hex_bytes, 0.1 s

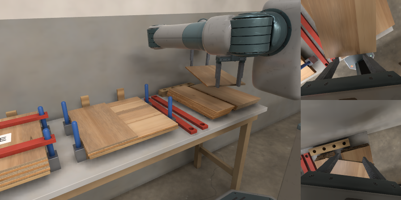R 322 336 1380, -1 100 4, 99 1 13, 96. L 373 338 968, 0 100 -5, 99 1 13, 96. Base. Camera 524, -1 39 92, 100 2 0

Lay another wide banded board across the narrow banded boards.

7FB7F07FE7F98028004117FB7F08007F88038003F481D91886B
